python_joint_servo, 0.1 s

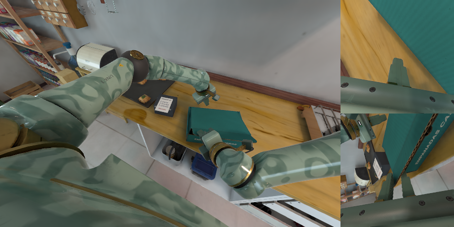R joints 101 15 -125 135 36 -83 22, 364 30 151, 62 50 -61, -20 -64 -74, 17. L joints 92 14 -116 60 111 -46 108, 634 70 76, 34 -28 -90, -69 57 -44, 0. Torso joints 419. Base. Head 28 50. Camera 109 36 552, 57 30 -77, 47 -88 0
right.servo_j([1.759, 0.253, -2.182, 2.363, 0.627, -1.443, 0.386])
right.gripper.move(0.017)
left.servo_j([1.598, 0.247, -2.028, 1.053, 1.936, -0.806, 1.891])
left.gripper.move(0.000)
torso.move(0.419)
base.move(0.000, 0.000, 0.000)
head.move(0.489, 0.872)

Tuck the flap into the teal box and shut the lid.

right.servo_j([1.768, 0.247, -2.182, 2.360, 0.646, -1.435, 0.375])
right.gripper.move(0.019)
left.servo_j([1.597, 0.246, -2.028, 1.051, 1.937, -0.807, 1.890])
